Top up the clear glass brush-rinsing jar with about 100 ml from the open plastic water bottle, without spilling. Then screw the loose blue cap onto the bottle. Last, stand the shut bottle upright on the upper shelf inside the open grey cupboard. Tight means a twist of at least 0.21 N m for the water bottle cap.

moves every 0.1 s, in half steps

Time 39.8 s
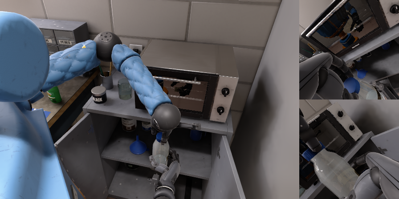C537 R507664378454519587588501547055t517511623i527581624m506583624r484583621e486657250 L508636377495600504506504400032t516478623i526430624m506429624r486434621e462562402

Ri500486498r499496500 L498504498t503479495
Ri500486498r499496500 Lt503481495i499510498m500507498
Ri500486498r499496499 L498500498500510500500t503478494i499512497m500508498
Ri500486498r499496499 L498500498500534500500t503475493i499513497m500509498
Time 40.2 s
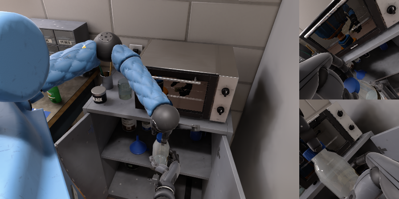C537 R507665378454519587588501547055t517511623i527581624m506583624r484583621e486657250 L508637377495600504499504400032t517477623i526430624m506429624r486434621e462562403

Ri500486498r499496500 L496500501498560500500t503472492i499515496m500510497
Ri500486498r499496500 L494500501496582501500t503473492e459476542
Ri500486498r499496500 L494500501496596501500
Ri500485498r499496500 L496500499498602502500
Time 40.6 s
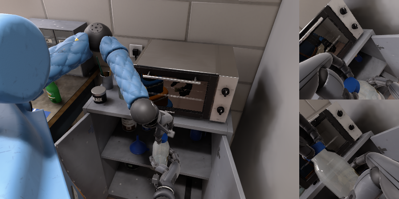C537 R507665378454519587588501547055t517511623i527581624m506583624r484583621e486657250 L508637377497600504439502420031t517477623i526430624m506429624r486434621e454558411

Ri500485498r499496500 L496498499498602502500e428494564
Ri500485498r499496500 L494500501496602501500e420494561
Ri500485498r499496500 L496500501496600501500
Ri500485498r499496500 L496502499498592500500
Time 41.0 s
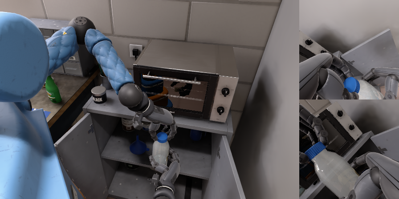C537 R507665378454519587588501547055t517511623i527581624m506583624r484583621e486657250 L508637377499600504401499484031t517477623i526430624m506429624r486434621e437557424

Ri500485498r499496500 L496500501498584500500e452498525
Ri500486498r499496499 L496500501496568501500
Ri500486498r499496499 L498500498498550500500e489474496
Ri500486498r499496499 L498500500498542500500
